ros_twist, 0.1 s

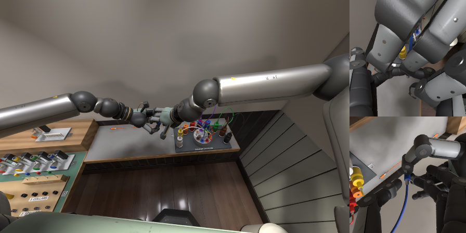R 504 103 1080, 40 51 -76, 5 81 58, 21, tips 0 -20 145, 23 41 147, 0 19 147, -23 41 147. L 507 116 1056, 21 -76 -61, -97 -22 -6, 4, tips 0 13 129, 23 -84 143, 0 -9 131, -23 -78 145. Base. Camera 135 8 1511, 69 6 -72, 8 -100 0

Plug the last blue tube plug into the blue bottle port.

right_twist: {linear: {x: 0.000, y: 0.000, z: 0.000}, angular: {x: 0.00, y: 0.00, z: 0.00}}
right_gripper: {position: 0.004}
right_thumb: {thumb_x: 0.000, thumb_y: 0.000, thumb_z: 0.000}
right_index: {index_x: 0.000, index_y: 0.000, index_z: 0.000}
right_middle: {middle_x: 0.000, middle_y: 0.000, middle_z: 0.000}
right_ring: {ring_x: 0.000, ring_y: 0.000, ring_z: 0.000}
left_twist: {linear: {x: 0.000, y: 0.000, z: 0.000}, angular: {x: 0.00, y: 0.00, z: 0.00}}
left_gripper: {position: 0.000}
left_thumb: {thumb_x: 0.000, thumb_y: 0.000, thumb_z: 0.000}
left_index: {index_x: 0.000, index_y: 0.000, index_z: 0.000}
left_middle: {middle_x: 0.000, middle_y: 0.000, middle_z: 0.000}
left_ring: {ring_x: 0.000, ring_y: 0.000, ring_z: 0.000}
cmd_vel: {linear: {x: 0.000, y: 0.000}, angular: {z: 0.00}}
